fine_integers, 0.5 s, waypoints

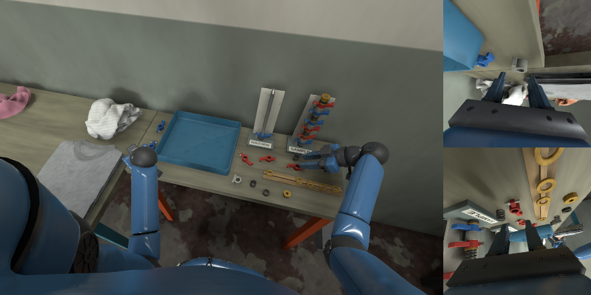R 580 -196 66, 15 70 -70, -98 21 0, 34. L 461 463 49, 37 60 -71, -85 52 0, 47. Base. Camera 101 16 756, 56 13 -82, 23 -97 0
58015,-19582,6573,-15428,19018,6442,3442,46072,46277,4854,-11782,21043,4879,4748,0,0,0

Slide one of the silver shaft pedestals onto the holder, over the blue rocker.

57909,-19836,6519,-15718,18914,6462,3442,45304,46620,5817,-5416,23089,2219,4748,2,-2,-1
